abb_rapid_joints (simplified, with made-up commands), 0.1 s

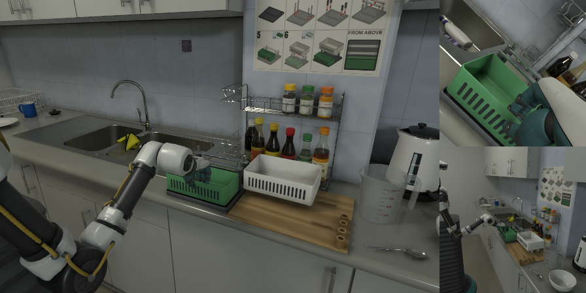R joints 14 6 109 15 -70 -10, 545 -223 923, 27 5 -96, 94 22 27, 0, tips 16 41 123, 22 53 126, 5 51 124, -12 48 121, -28 49 110. Torso joints 379. Base. Camera -109 -661 1376, 82 43 -38, 46 -89 -1
MoveAbsJ [14.0,5.7,109.3,15.2,-69.8,-10.0], v10, fine, tool0;
g_MoveTo 0.0;
Set_thumb [16.4,41.0,122.9];
Set_index [21.6,53.4,125.9];
Set_middle [5.1,50.9,124.3];
Set_ring [-12.4,47.9,121.3];
Set_little [-28.0,49.3,109.6];
Set_torso [378.9];
Set_base [0.0,0.0,0.0];

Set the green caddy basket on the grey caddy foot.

MoveAbsJ [13.4,5.6,107.9,15.2,-67.8,-10.5], v80, fine, tool0;
g_MoveTo 0.5;
Set_thumb [17.4,72.1,105.9];
Set_index [18.3,27.9,112.0];
Set_middle [5.2,41.7,119.2];
Set_ring [-11.4,43.4,119.2];
Set_little [-27.7,50.0,109.5];
Set_base [0.0,0.1,0.0];
